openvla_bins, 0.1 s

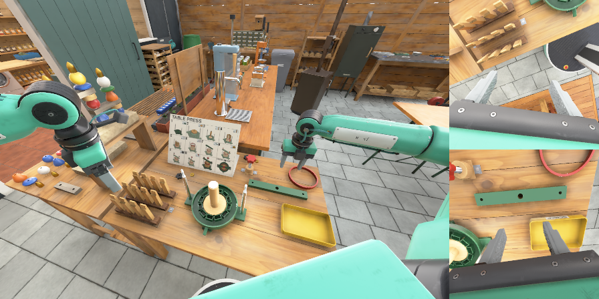R 278 68 631, 0 74 67, 98 12 -13, 60. L -314 73 414, 0 74 67, 65 51 -56, 86. Base. Camera 695, 0 -74 -67

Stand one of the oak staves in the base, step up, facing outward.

128 128 128 128 128 128 140 128 134 135 127 148 146 190 128 128 128
